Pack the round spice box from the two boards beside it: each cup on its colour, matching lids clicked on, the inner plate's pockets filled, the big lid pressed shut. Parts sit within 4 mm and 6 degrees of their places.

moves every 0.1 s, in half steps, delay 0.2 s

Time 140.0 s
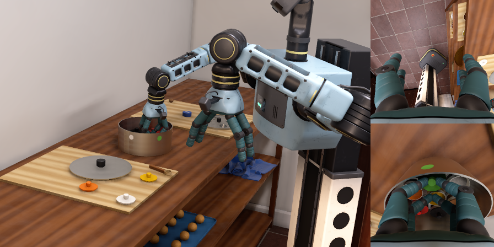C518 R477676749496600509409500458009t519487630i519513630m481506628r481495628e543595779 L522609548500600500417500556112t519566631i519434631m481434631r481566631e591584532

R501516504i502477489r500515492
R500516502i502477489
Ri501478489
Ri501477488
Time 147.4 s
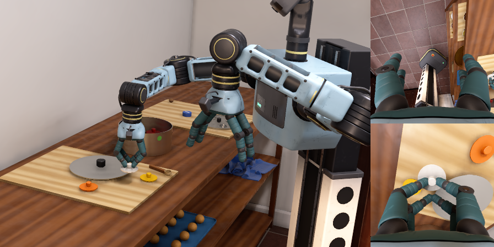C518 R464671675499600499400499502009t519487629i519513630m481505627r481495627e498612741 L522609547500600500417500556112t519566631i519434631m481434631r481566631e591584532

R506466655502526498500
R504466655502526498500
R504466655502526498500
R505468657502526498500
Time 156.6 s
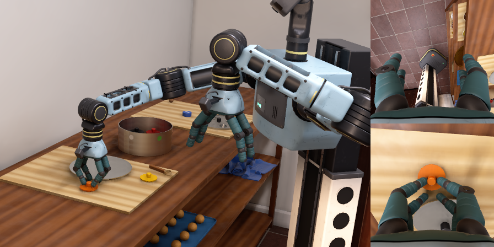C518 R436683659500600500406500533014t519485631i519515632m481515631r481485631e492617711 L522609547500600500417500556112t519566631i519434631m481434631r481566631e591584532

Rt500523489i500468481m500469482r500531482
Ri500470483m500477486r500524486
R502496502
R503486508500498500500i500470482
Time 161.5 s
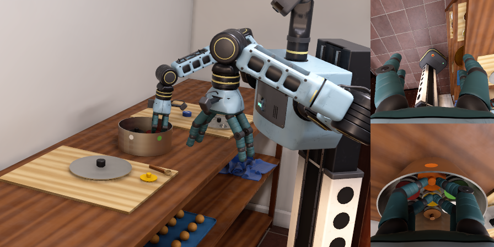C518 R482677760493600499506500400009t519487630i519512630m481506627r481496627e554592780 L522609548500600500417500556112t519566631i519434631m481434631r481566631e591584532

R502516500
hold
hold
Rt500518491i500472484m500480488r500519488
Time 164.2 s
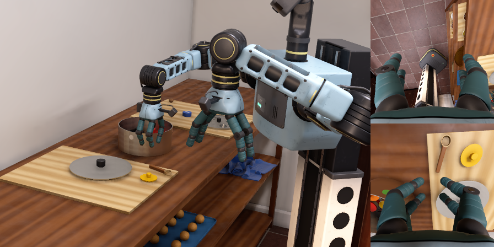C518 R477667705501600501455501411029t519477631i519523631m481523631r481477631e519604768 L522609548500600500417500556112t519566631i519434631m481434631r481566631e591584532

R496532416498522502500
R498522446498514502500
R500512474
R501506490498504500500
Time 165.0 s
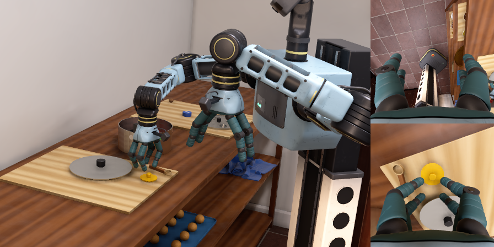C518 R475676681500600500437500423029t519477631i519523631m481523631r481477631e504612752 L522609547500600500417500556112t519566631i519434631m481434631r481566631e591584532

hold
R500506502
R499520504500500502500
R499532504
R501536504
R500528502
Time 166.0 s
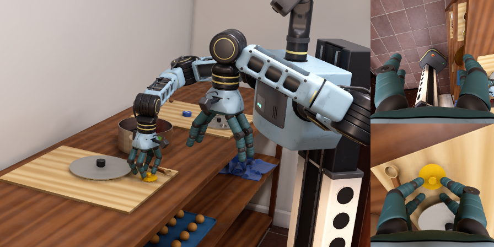C518 R475683682500600500437500423029t519477631i519523631m481523631r481477631e504614751 L522609547500600500417500556112t519566631i519434631m481434631r481566631e591584532

Rt500506500i500495500m500494500r500506500
Rt500504499i500497499m500497499r500503499
Rt500509497i500486496m500485495r500515495
Rt500504500i500496500m500495500r500505500
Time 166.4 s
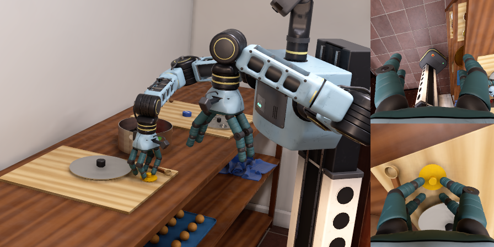C518 R475683682500600500437500423025t519480631i519521631m481521631r481479631e504614751 L522609547500600500417500556112t519566631i519434631m481434631r481566631e591584532

Ri500498501
Rt500496502i500505502m500500502r500500502
Rt500499501i500501501
Rt500509497i500486495m500487495r500513495
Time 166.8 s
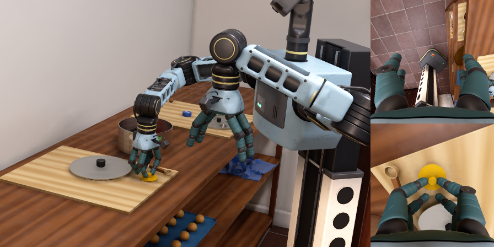C518 R475683682500600500437500423016t519484631i519516631m481514631r481486631e504614751 L522609547500600500417500556112t519566631i519434631m481434631r481566631e591584532

Rt500519492i500473487m500476487r500525487
Rt500501500i500501500m500501500r500499500
Rt500507498i500490496m500494498r500506498
Rt500514493i500478489m500483491r500517491
Rt500518491i500472485m500477487r500523487
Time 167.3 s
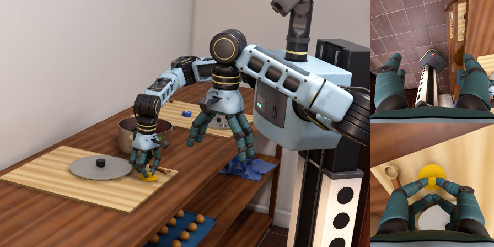C518 R475683682500600500437500423010t519487630i519513630m481506628r481494628e504614751 L522609547500600500417500556112t519566631i519434631m481434631r481566631e591584532

Rt500516492i500474486m500480488r500520488
R500494502500498500500t500515493i500474487m500481489r500519489
R499480510500494500500i500475487
R498462525500484500500t500514494i500476488m500482490r500518490
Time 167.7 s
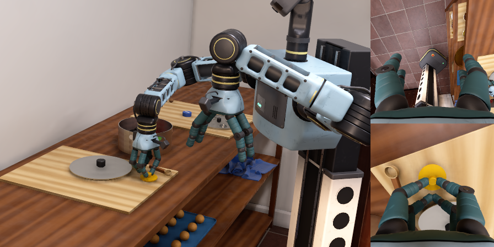C518 R475683682500600500437500423009t519488630i519513630m481505628r481495628e504614751 L522609547500600500417500556112t519566631i519434631m481434631r481566631e591584532

R496448555500468500500
R492440586500450500500
R490438613500434500500
R488436627500424500500i500477489m500483491r500517491
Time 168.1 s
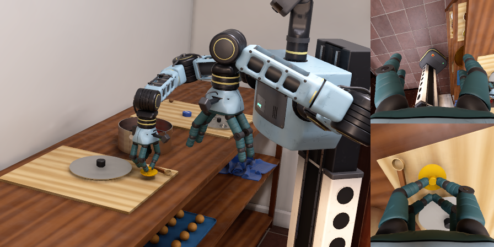C518 R474678686500600500444500417009t519488630i519513630m481505628r481495628e506612755 L522610547500600500417500556112t519566631i519434631m481434631r481566631e591584532

R489434633500420500500t500513494m500484491
R487436635502418500500r500516491
R488442637502416500500t500513495i500478489
R486452639502414500500
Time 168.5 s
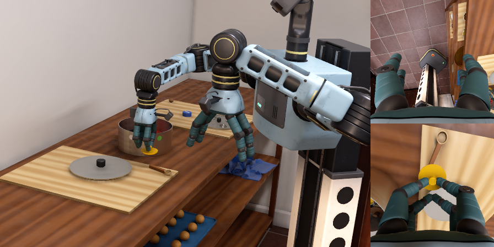C518 R472667705499600499481499402009t519488630i519513630m481505628r481495628e518604767 L522609548500600500417500556112t519566631i519434631m481434631r481566631e591584532

R487472645502412500500
R487490645502412500500t500513495i500479490m500485492r500515492
R488504639502418500500t500512495m500486492
R490510627502424500500i500480491m500486493r500514492
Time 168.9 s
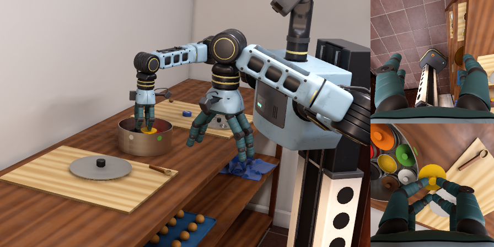C518 R470659729499600499531499405009t519487630i519513630m481505628r481495628e532598775 L522609548500600500417500556112t519566631i519434631m481434631r481566631e591584532

R493510602502440500500i500481491m500487493
R495508574502456502500t500511495r500513493
R498504541502474502500
R501500520
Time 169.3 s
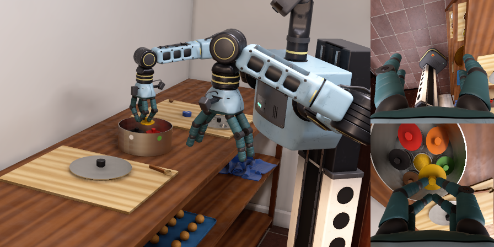C518 R468660751500600499570499428010t519487630i519513630m481506628r481495628e539596778 L522609548500600500417500556112t519566631i519434631m481434631r481566631e591584532

hold
hold
hold
R500512498497500505500
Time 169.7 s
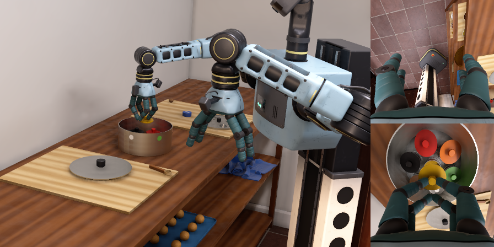C518 R467660756500600499578500437010t519487630i519513630m481506628r481495628e540595778 L522609548500600500417500556112t519566631i519434631m481434631r481566631e591584532

R499528496489500510500e513504504
R502548498486500514500e519506507
R504560501484500514500
R505556503487500510500
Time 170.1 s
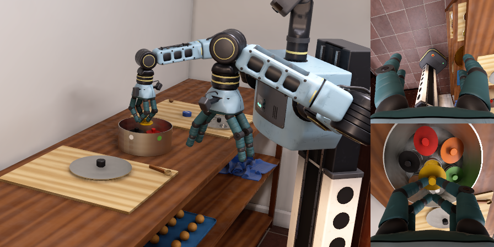C518 R467663756497600496578500437010t519487630i519513630m481506628r481495628e541595778 L522609548500600500417500556112t519566631i519434631m481434631r481566631e591584532

R505548503
R502534500
R502524500
R504514501
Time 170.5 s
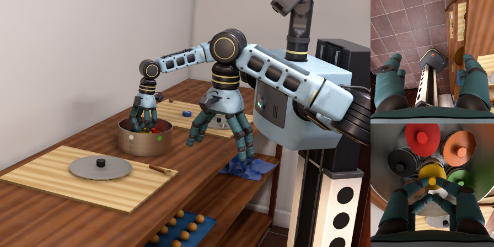C518 R467673756492599490578500437010t519487630i519513630m481506628r481495628e543596779 L522609548500600500417500556112t519566631i519434631m481434631r481566631e591584532

R507508505502500500500
R505504503508500497500
R502504500513500492500
R497508494516500488500
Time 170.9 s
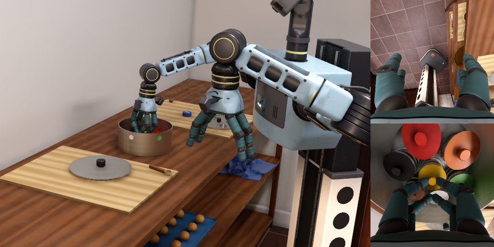C518 R467676756492599490578500437010t519487630i519513630m481506628r481495628e543596779 L522609548500600500417500556112t519566631i519434631m481434631r481566631e591584532

R497510494516500486500
R499516496513500490500
R502518498
R502516500t500512495i500480490m500486492r500514492
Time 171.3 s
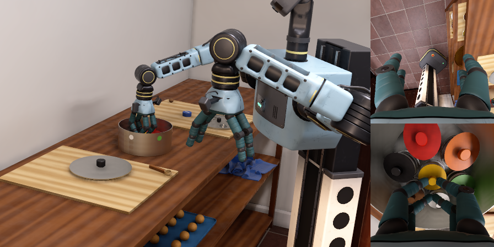C518 R467677756499600499578500437010t519487630i519513630m481506628r481495628e538598777 L522609548500600500417500556112t519566631i519434631m481434631r481566631e591584532

Rt500513495i500479490m500484491r500516491
R500514500t500514494i500478489m500483490r500517490
Rt500515494i500477489m500482490r500518490
hold
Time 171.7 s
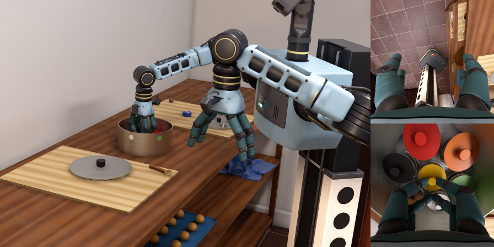C518 R467678756500600501578501437009t519487630i519513629m481506628r481495628e536598777 L522609547500600500417500556112t519566631i519434631m481434631r481566631e591584532

Rt500516493r500518489
R500510500t500508497i500488495m500491495r500509495
R500504500t500499500i500500499m500501500r500499500
R500500500t500498500i500502500m500502500r500498500
Rt500496500i500504500m500504500r500496500
R502486500t500490501i500510501m500513501r500487501
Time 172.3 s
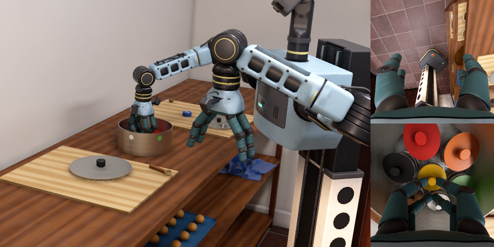C518 R467678756500600502578501437011t519486630i519514629m481507629r481493629e536599777 L522610547500600500417500556112t519566631i519434631m481434631r481566631e591584532

R502464500t500487502i500512502m500514502r500486502
R507438505498504500500t500492502i500508502m500512502r500488502
R516420514498506500500t500498500i500503501m500507501r500492501
R533416536500514500500t500501500m500504501
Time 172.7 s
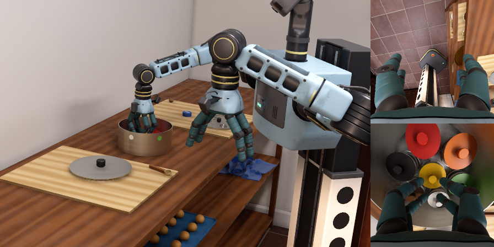C518 R467674756500600501578501437031t519475631i519523630m481518630r481482630e537598777 L522609548500600500417500556112t519566631i519434631m481434631r481566631e591584532

R556422563500526500500
R577438588500536500500
R593454608500544500500m500501500e606478509
R602474618500548498500
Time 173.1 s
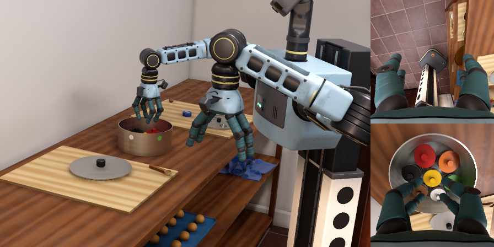C518 R473661763499600501571501429033t519475631i519525631m481523631r481476631e545595779 L522609548500600500417500556112t519566631i519434631m481434631r481566631e591584532

R607490624500552498500m500501500
R609508624500552498500
R607520622500552500500
R607532622500550500500e567498486
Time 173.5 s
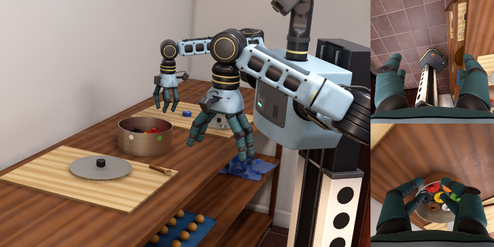C518 R490657783499600500548501412033t519475631i519525631m481524631r481476631e563591780 L522609548500600500417500556112t519566631i519434631m481434631r481566631e591584532

R604538620500550500500
R605540622502550500500
R604540620502550500500
R606540620502548498500
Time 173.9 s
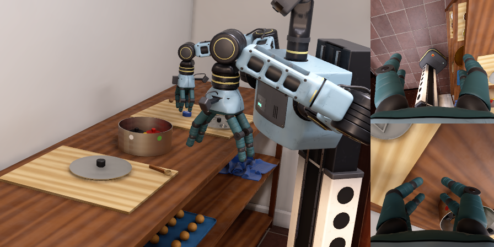C518 R507662804499600500520500402033t519475631i519525631m481524631r481476631e576590777 L522609548500600500417500556112t519566631i519434631m481434631r481566631e591584532

R604540620502548498500
R602540616502548500500
R595538611502546500500
R583532595504540499500
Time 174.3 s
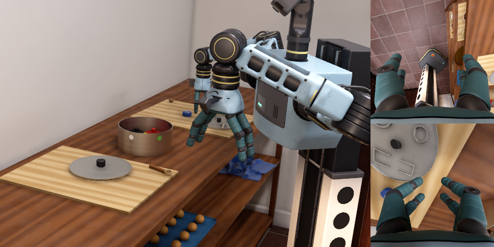C518 R525669824500600499491499400033t519475631i519525631m481524631r481476631e580591777 L522609548500600500417500556112t519566631i519434631m481434631r481566631e591584532

R563524574504530499500
R541514547504520499500
R522506523
hold
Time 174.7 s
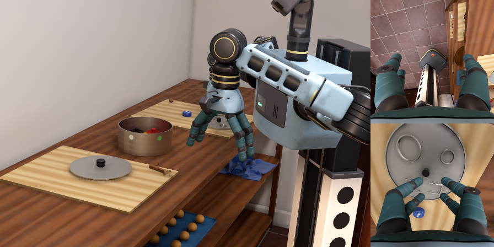C518 R538675840499600500469499405033t519475631i519525631m481524631r481476631e577597778 L522609548500600500417500556112t519566631i519434631m481434631r481566631e591584532

hold
hold
hold
hold
R500514500
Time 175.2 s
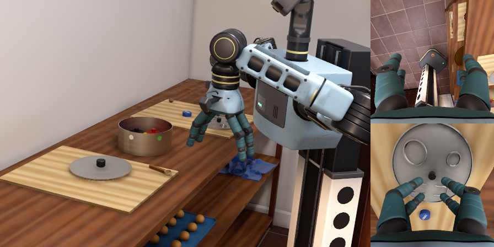C518 R540676842500600501466501406033t519475631i519525631m481524631r481476631e576598778 L522609548500600500417500556112t519566631i519434631m481434631r481566631e591584532

R498528502498500498500
R498538502
R498536500
R500524500
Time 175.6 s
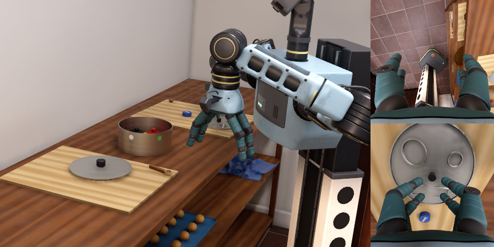C518 R540679842500600500466500406033t519475631i519525631m481524631r481476631e575599778 L522609548500600500417500556112t519566631i519434631m481434631r481566631e591584532

hold
hold
hold
hold
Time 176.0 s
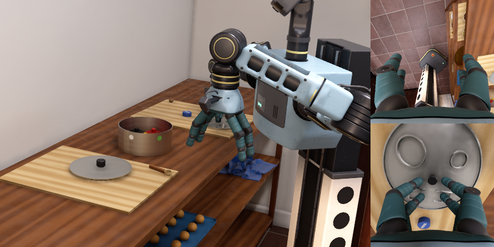C518 R539683842500600500466500406033t519475631i519525631m481524631r481476631e573602779 L522609548500600500417500556112t519566631i519434631m481434631r481566631e591584532

Rt500512500i500488500m500488500r500511500
hold
Rt500504500i500497500m500497500r500503500
Rt500506497i500489496m500489496r500511496
Rt500513494i500479490m500481491r500520491
